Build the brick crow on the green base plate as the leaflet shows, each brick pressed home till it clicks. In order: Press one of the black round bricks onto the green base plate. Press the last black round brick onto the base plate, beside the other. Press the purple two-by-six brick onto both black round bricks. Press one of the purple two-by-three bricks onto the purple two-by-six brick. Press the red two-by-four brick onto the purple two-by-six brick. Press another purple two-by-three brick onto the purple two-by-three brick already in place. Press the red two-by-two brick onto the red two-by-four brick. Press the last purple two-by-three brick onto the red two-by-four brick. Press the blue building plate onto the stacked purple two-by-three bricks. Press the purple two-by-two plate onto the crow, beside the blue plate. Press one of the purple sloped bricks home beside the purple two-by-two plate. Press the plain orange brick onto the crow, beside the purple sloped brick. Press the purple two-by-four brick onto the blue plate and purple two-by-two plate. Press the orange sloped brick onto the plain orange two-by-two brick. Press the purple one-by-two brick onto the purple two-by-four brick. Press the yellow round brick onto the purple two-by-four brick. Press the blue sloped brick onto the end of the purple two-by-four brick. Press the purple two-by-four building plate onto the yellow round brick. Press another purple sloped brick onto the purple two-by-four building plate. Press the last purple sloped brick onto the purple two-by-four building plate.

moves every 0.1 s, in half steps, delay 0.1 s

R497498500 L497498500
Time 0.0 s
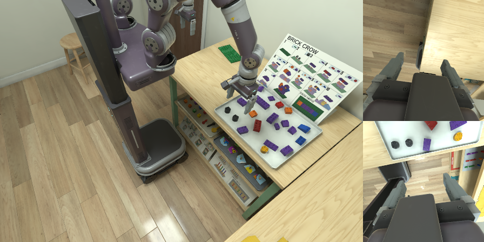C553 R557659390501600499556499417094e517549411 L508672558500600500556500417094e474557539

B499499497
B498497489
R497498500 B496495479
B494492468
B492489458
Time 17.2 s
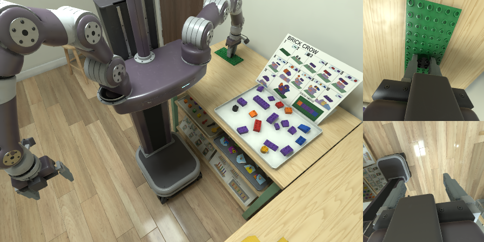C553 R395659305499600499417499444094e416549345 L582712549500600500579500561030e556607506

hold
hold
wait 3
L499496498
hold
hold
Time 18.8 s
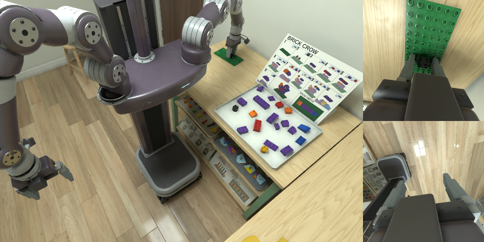C553 R395659305499600499417499444094e416549345 L582711548500600500577500564042e556606506

L498458483
L496458456
L494472426500498500500
L493482403
L492486393
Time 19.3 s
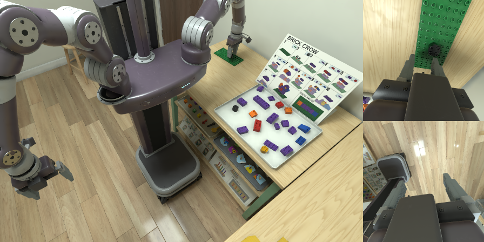C553 R395659305499600499417499444094e416549345 L581704537501600500577499564042e557593503

L490490390
L490492390498498501500
L490492390
L491492392
L491494392
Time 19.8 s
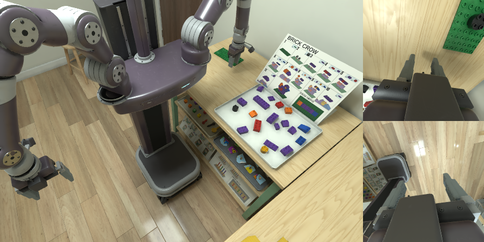C553 R395659305499600499417499444094e416549345 L578702508500600501576499565042e562580492

L493494390497498500500
Re501500502 L491496392e536484450
Re501502502 L491500392e543490449
L491504392e543498439
Re501500502 L492504393500498500500e541502428
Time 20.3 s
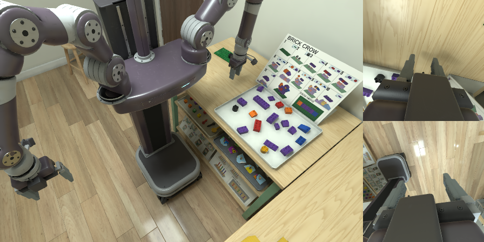C553 R395659305499600499417499444094e416550345 L576701480500600500575500566042e571574479

L490504390
L490506390
L491506392497498500500
L491506394
L492506396
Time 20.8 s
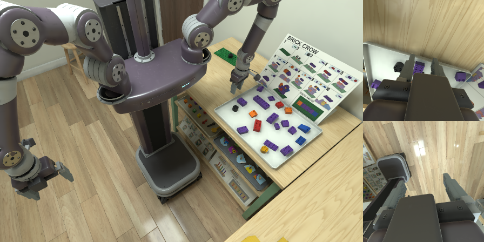C553 R395659305499600499417499444094e416550345 L573702452500600501574499567042e581576456

L490504400
L492504420
L494502441
L498502467
L500500487
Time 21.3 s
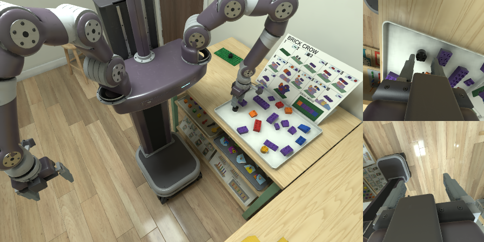C553 R395659305499600500417499444094e416550345 L571703431500600501574499567042e583578430

hold
hold
L500500500500498500500
hold
hold
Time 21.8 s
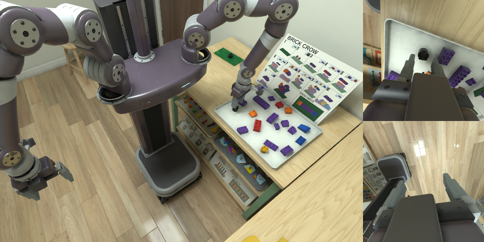C553 R395659305499600500417499444094e416550345 L571704430500600500574500568042e583578428

hold
hold
L500500503
L498500504
hold
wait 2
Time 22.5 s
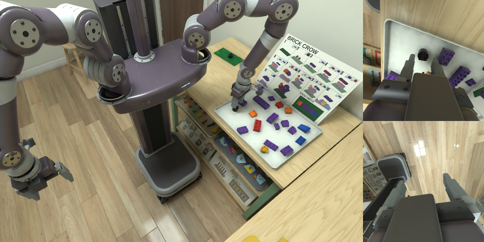C553 R395659305499600500417499444094e416550345 L571704430500600500574500568042e583578429

L500512500500502500500
L500524500500504500500
L498532501
L498530501
L498524501
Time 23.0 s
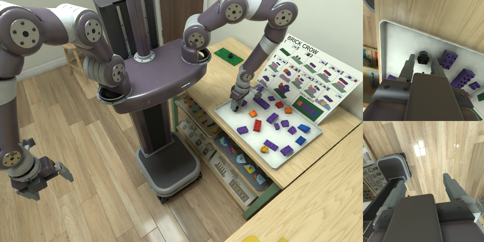C553 R395659305499600500417499444094e416550345 L571709430500600500575500567042e584583428

L500518500
hold
L498502501
hold
hold
L498498501500500500460
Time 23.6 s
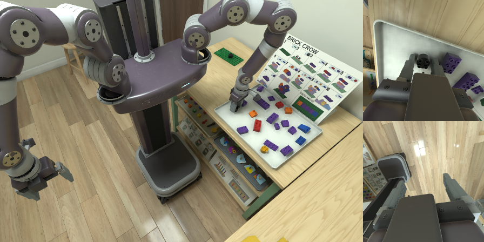C553 R395659305499600500417499444094e416550345 L571713430500600500575500567042e585587428

L500498500500500500460
L500500500500500500469
hold
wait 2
L498476501
L499456508
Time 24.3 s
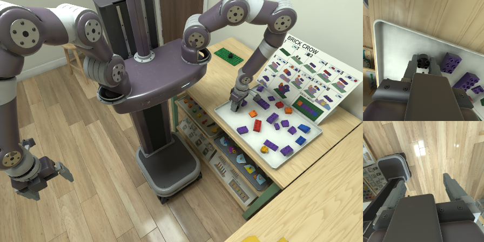C553 R395659305499600500417499444094e416550345 L571713430500600500575500567030e585587428

L500452534
L501460565
L502472591
L502484604
L503492608500502500500
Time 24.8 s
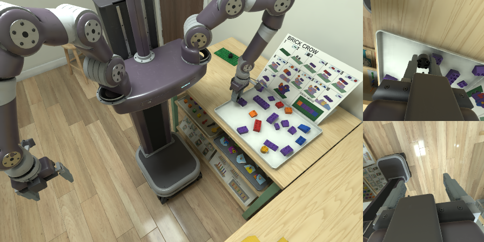C553 R395659305499600500417499444094e416550345 L572702442500600500575500566030e582576443

L502492609
L502492609
L503492608
L503494608
L503494608
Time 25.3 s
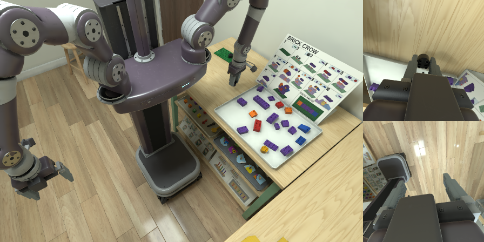C553 R395659305499600500417499444094e416550345 L572700470500600499575500566030e573574472

L503494608503502500500
L503494608
L503496611
L504498612
L503500611
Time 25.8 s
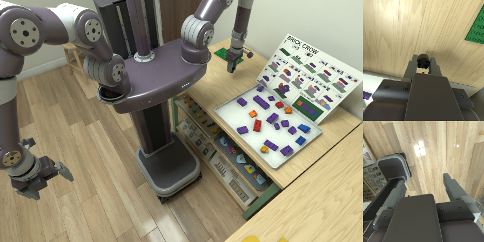C553 R395659305499600500417499444094e416550345 L573699498500600500576500565030e563574488

L502502609501502502500
L500502611
L499502609
L500504608
L500506608
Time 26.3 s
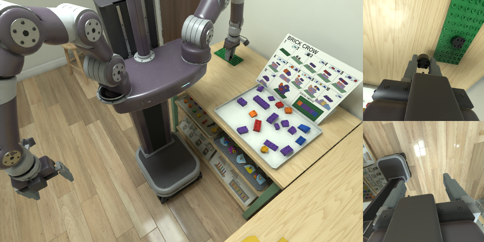C553 R395659305499600499417499444094e416550345 L574700527500600499576501564030e555582500

L501508605502502499500
L501508599
L501510581
L501510557
L501508528
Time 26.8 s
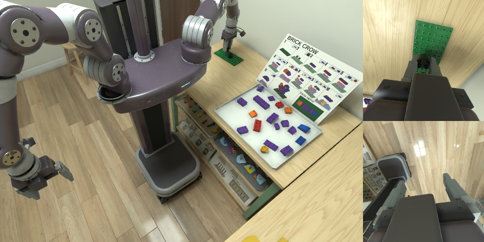C553 R395659305499600499417499444094e416550345 L574702553500600499577501564030e551598508

L501502510503500500500
L500500500
hold
hold
hold
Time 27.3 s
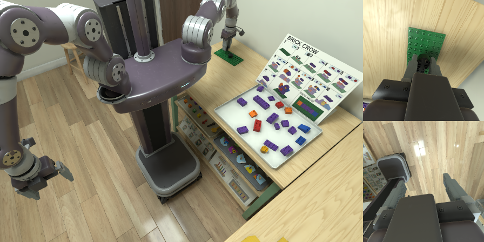C553 R395659305499600499417499444094e416550345 L574704557500600500577500564030e550603509

hold
hold
L502496496
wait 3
L500506497
L499516496
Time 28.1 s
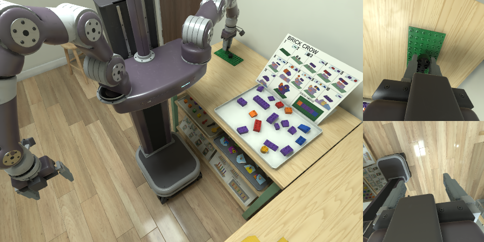C553 R395659305499600499417499444094e416550345 L574703557500600500577500564030e550602509

L497522497
L499522498
L499520498
L500516497
L500512497
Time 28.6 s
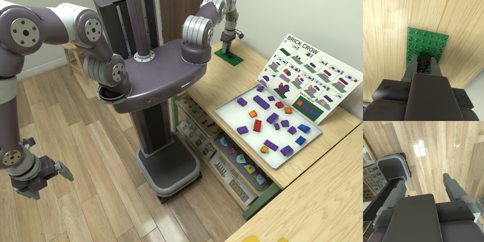C553 R395659305499600499417499444094e416550345 L574709557500600500577500564030e550607509

L502510499
hold
hold
hold
L499498498
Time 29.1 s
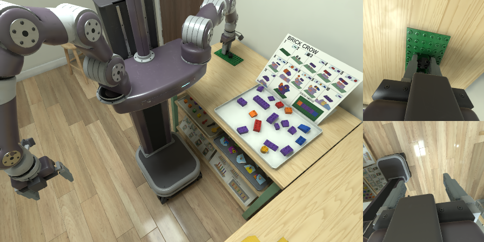C553 R395659305499600499417499444094e416550345 L574711557500600500577500564030e550609509

L499494498
L500492500
L500496503
L498504501
L500510500
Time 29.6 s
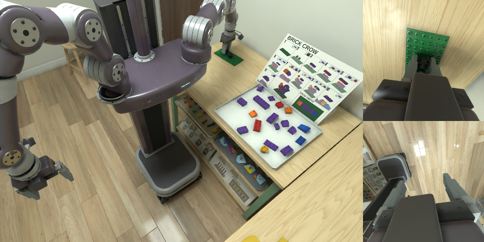C553 R395659305499600499417499444094e416550345 L574710557500600500577500564030e550609509

L502514499
L500516497
L500516497
hold
hold
L500504497
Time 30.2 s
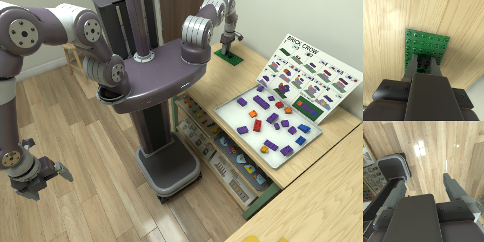C553 R395659305499600500417499444094e416550345 L574712557500600500577500564030e550612509

L500500497
L500498497
hold
hold
L499498498500502500512
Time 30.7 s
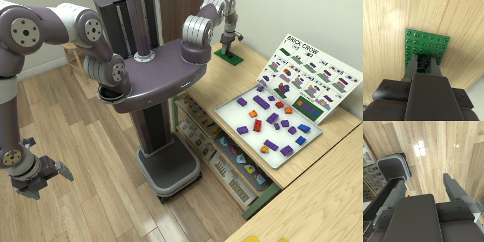C553 R395659305499600499417499444094e416550345 L574712557500600500577500564030e550611509

hold
hold
L500498497
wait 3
L500476494
L504456486
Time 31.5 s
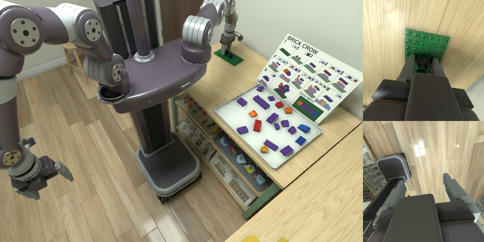C553 R395659305499600499417499444094e416550345 L574712557500600500578500563042e550611509

L514452459
L521462426500502500500
L528468404
L532472396498502501500
L534476392497504500500
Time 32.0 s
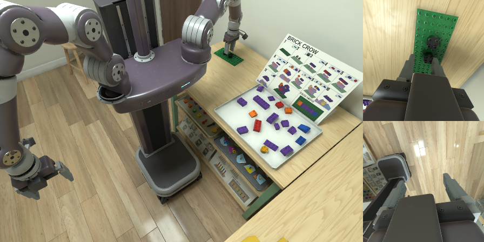C553 R395659305499600499417499444094e416550345 L578702544500600501578499562042e554592504

L534478392497504500500
L531478392
L532476393498502501500
L534476392498504501500
L532478390497504500500
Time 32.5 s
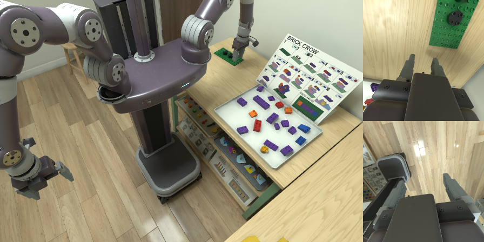C553 R395659305499600499417499444094e416550346 L586696516500600501580499561042e564578491

L531482392497504500500
L532484393
L534490392500504500500
L534498392
L534512392497502500500
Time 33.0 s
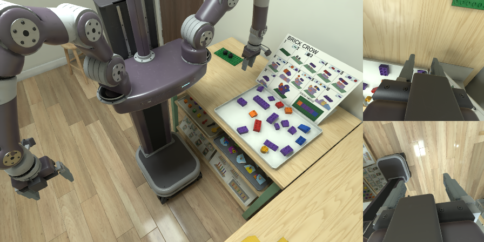C553 R395659305499600499417499444094e416550345 L595692488500600501582499558042e573570474

L532522393497504500500
L532528396
L530532397
L530534400499502498500
L528532404499504498500
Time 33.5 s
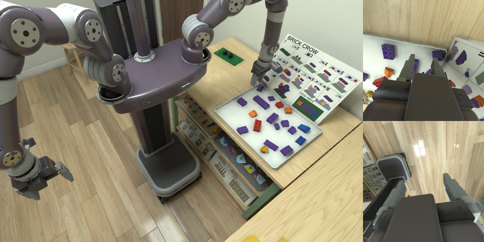C553 R395659305499600499417499444094e416550345 L602697463499600501583500556042e582574455

L523526422
L517520443
L509510468
L505502488499502498500
L500500497
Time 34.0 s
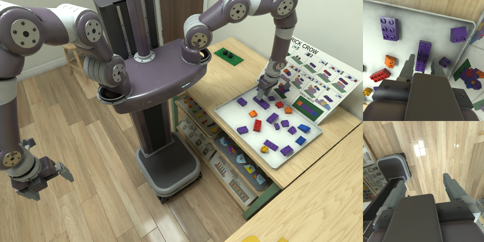C553 R395659305499600500417499444094e416550345 L608704443500600501584500555042e587580441

hold
hold
hold
hold
hold
L498498504
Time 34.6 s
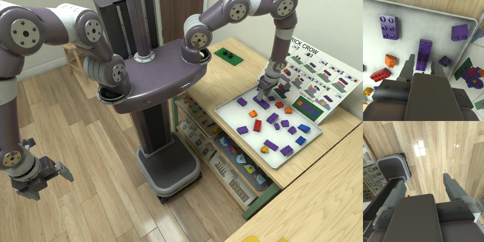C553 R395659305499600500417499444094e416550345 L608704442500600500584500554042e587581441

hold
hold
hold
L498514501
L498528501
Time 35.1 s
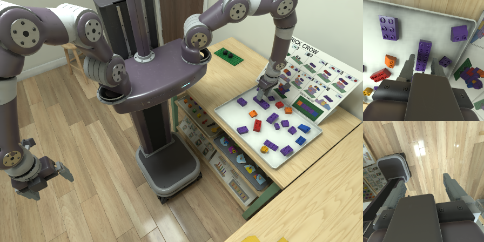C553 R395659305499600500417499444094e416550345 L608704443500600500584500554042e587581442

L497534500
L500530500
L498526501
L498520501
hold
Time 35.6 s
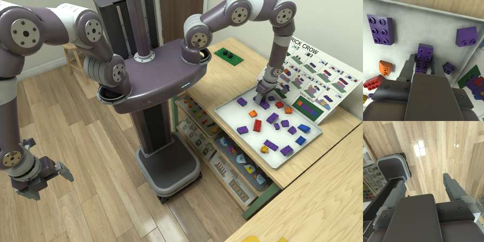C553 R395659305499600500417499444094e416550345 L608712443500600500584500554042e589588442

L497502500
hold
hold
L500498500500500500460
L500498500500500500460
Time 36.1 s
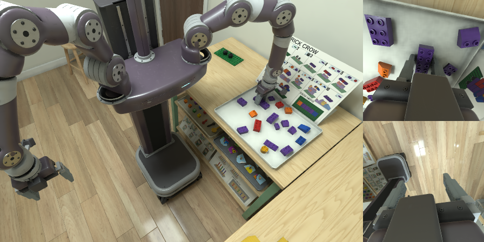C553 R395659305499600500417499444094e416550345 L608713443500600500584500554042e589589442

L498498501500500500462
hold
hold
hold
L498476501
L498454507
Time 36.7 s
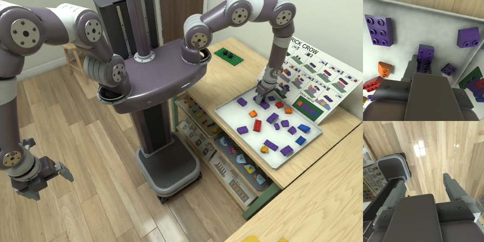C553 R395659305499600500417499444094e416550345 L608713443500600500584500554031e589589442

L491442529
L482442555498498501500
L477450581498496501500
L473458594
L470464600501496502500
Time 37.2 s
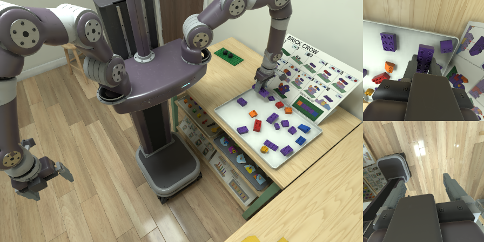C553 R395659305499600500417499444094e416550345 L605699455500600499583500555031e584577450

L470464603
L470466603501496502500
L470472603
L471482604501498502500
L471494607503496500500
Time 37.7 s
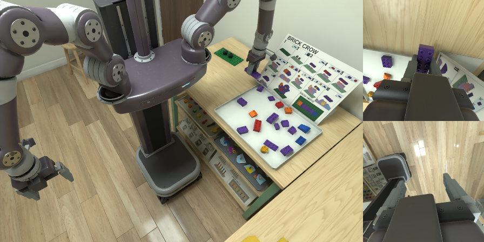C553 R395659305499600500417499444094e416550345 L597691482500600499582500557031e575570468

L468508607
L468516607501496502500
L469520606
L471522604503496500500
L471522604
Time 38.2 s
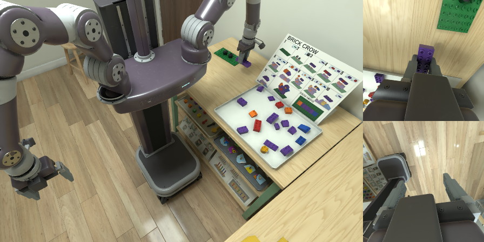C553 R395659305499600499417499444094e416550345 L589694510500600499580501560031e566575486

L469522606502496499500
L469522606
L469524606503496500500
L471522601
L472522596503496500500
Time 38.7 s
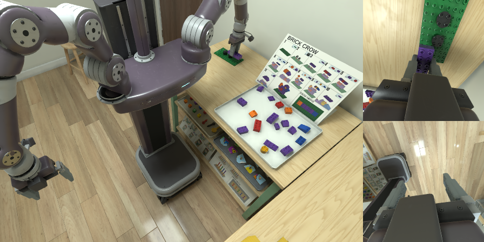C553 R395659305499600499417499444094e416550345 L582700538500600499578501563031e558588500

L477520578
L483516554
L491510529
L498504510
hold
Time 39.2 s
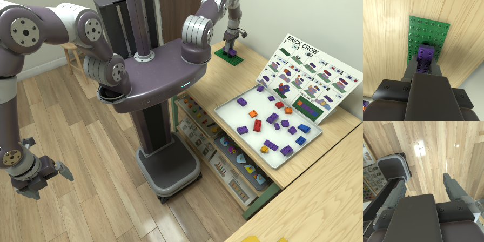C553 R395659305499600499417499444094e416550345 L578704553500600500577500564031e553601507

hold
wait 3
L500498497
L502498496
hold
hold
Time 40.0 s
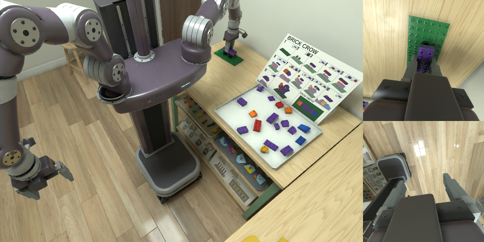C553 R395659305499600499417499444094e416550345 L578704552500600500577500564031e553601507

hold
L499506498500498500500
L499514498
L499514498
L500510497
L500504497
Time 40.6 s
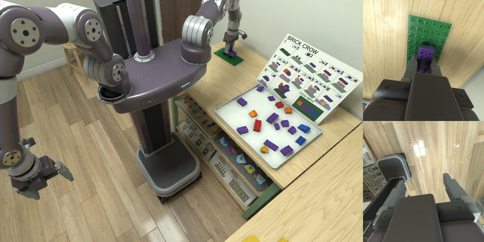C553 R395659305499600499417499444094e416550345 L578706552500600500577500564031e553603507

hold
hold
L500504497
L499510498
L497518497
L497526497
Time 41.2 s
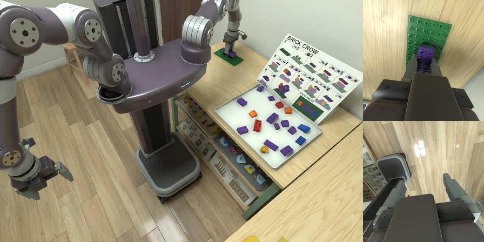C553 R395659305499600499417499444094e416550345 L578707552500600500577500564031e553604507

L499528496498500501500
hold
hold
L499510496
L500502497
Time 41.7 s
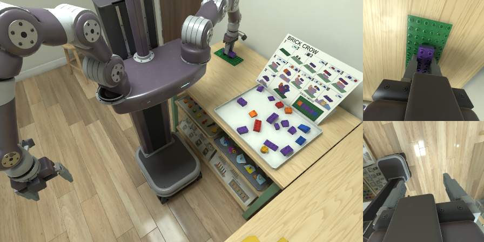C553 R395660305500600500417499444094e416550345 L578708552501600501577499564031e553605507

L499500498
hold
L499500496
hold
hold
L499500498498500501512
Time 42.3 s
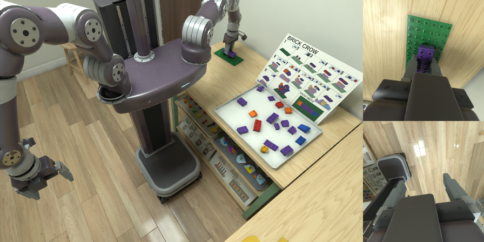C553 R395659305499600499417499444094e416550345 L578708552500600500577500564031e553604507

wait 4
L500498497
hold
hold
hold
L500474497
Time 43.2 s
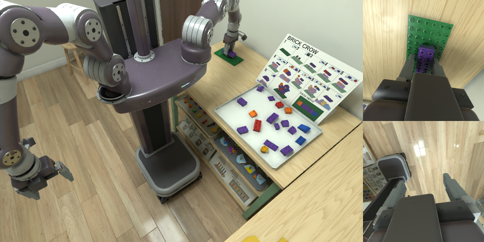C553 R395659305499600499417499444094e416550345 L578708552500600500577500564043e553605507

L501454489
L503452458500502500500
L503462424
L505474401500502500500
L505482390
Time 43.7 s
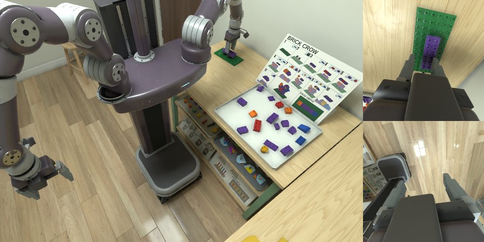C553 R395659305499600499417499444094e416550345 L578700544500600500577500564043e554591504

L504490385497502500500
L504494385497502500500
L506498384498502501500
L504500383498502501500
L504502383498504501500
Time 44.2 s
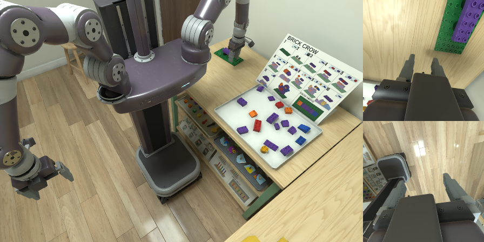C553 R395659305499600499417499444094e416550346 L580697515500600501578500562043e560577492

L504504385
Re501500502 L504506385497502500500e542490448
L504510385499502498500
L506512387
Re499500498 L506512387498502501500e526508417
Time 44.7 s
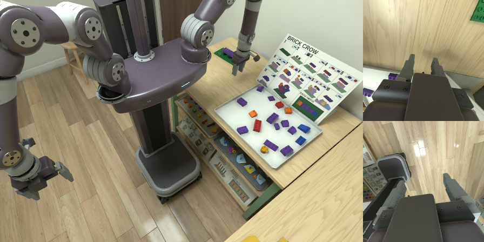C553 R395659305499600499417499444094e416550346 L581699485500600500580500560043e570573477

L506512387498504501500
L507510388
L508508393500502500500
L509510400
L509508418497502500500
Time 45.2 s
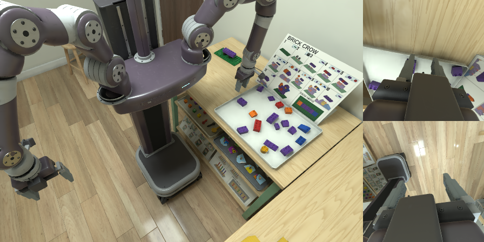C553 R395659305499600499417499444094e416550346 L581703455500600501581500558043e576576454

L507504438
L507500465
L507498486
hold
L503498500
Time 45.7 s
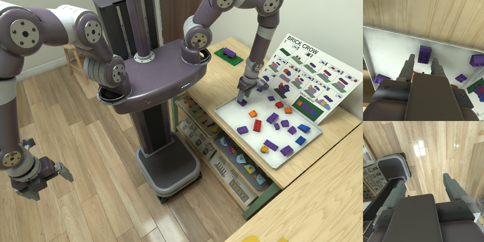C553 R395659305499600500417499444094e416550345 L582704441500600500582500558043e574578441

hold
hold
hold
hold
L500500503
hold
